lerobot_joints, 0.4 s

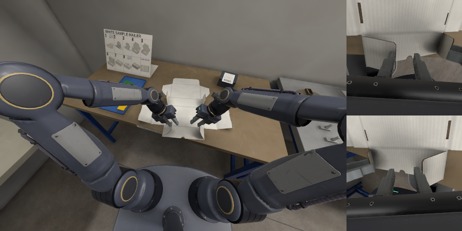R joints -6 15 6 117 7 47 7, 375 -80 94, 0 46 -89, 0 -89 -46, 36. L joints -7 20 11 118 6 40 13, 371 40 77, 0 -47 -88, 0 -88 47, 35. Torso joints 390. Base. Head 6 54. Camera 44 7 613, 58 6 -81, 10 -99 0
{"right_j1.pos": -6.0, "right_j2.pos": 15.3, "right_j3.pos": 6.4, "right_j4.pos": 116.7, "right_j5.pos": 7.2, "right_j6.pos": 46.9, "right_j7.pos": 7.2, "right_grip.pos": 32, "left_j1.pos": -6.8, "left_j2.pos": 19.8, "left_j3.pos": 11.5, "left_j4.pos": 118.3, "left_j5.pos": 5.6, "left_j6.pos": 39.7, "left_j7.pos": 13.0, "left_grip.pos": 31, "t1.pos": 389.7, "forward.pos": 0.0, "left.pos": 0.0, "turn_left.pos": 0.0, "pan.pos": 5.7, "tilt.pos": 54.5}

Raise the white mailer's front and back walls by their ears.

{"right_j1.pos": -12.5, "right_j2.pos": 25.8, "right_j3.pos": 2.0, "right_j4.pos": 93.0, "right_j5.pos": -8.4, "right_j6.pos": 65.7, "right_j7.pos": 18.8, "right_grip.pos": 32, "left_j1.pos": -19.1, "left_j2.pos": 8.9, "left_j3.pos": 7.1, "left_j4.pos": 123.2, "left_j5.pos": -15.2, "left_j6.pos": 37.1, "left_j7.pos": 34.8, "left_grip.pos": 35, "t1.pos": 389.6, "forward.pos": 0.1, "left.pos": 0.1, "turn_left.pos": 0.0, "pan.pos": 5.7, "tilt.pos": 54.5}
